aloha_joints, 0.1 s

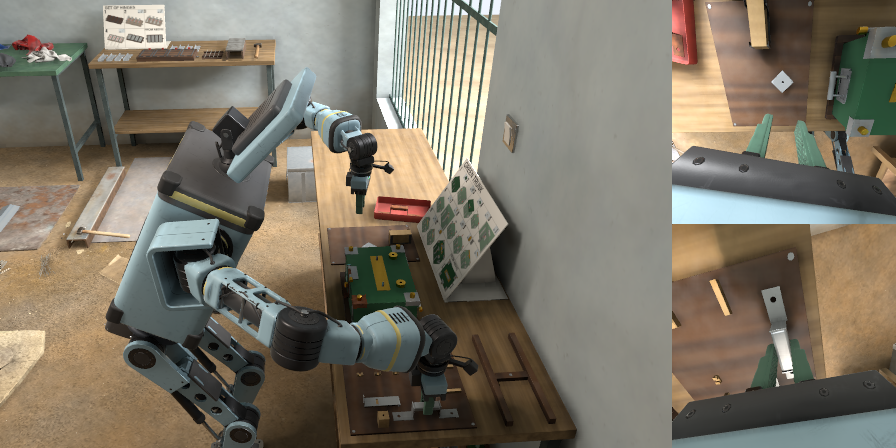R joints 121 51 -112 77 -83 73 21, 575 -397 37, -1 0 -100, 6 -100 0, 19. L joints 141 56 -110 115 -78 85 45, 454 278 172, 0 1 -100, -19 -98 -1, 32. Torso joints 401. Base. Camera 352 -1317 1089, 1 85 -52, 100 -2 0
[2.469, 0.984, -1.923, 2.012, -1.366, 1.488, 0.787, 0.29, 2.118, 0.891, -1.946, 1.349, -1.451, 1.276, 0.374, 0.17, 0.401, 0.000, 0.000, 0.000]

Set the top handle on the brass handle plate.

[2.468, 0.985, -1.924, 2.011, -1.366, 1.487, 0.785, 0.29, 2.177, 0.902, -1.924, 1.403, -1.445, 1.344, 0.376, 0.00, 0.401, 0.000, 0.000, 0.000]
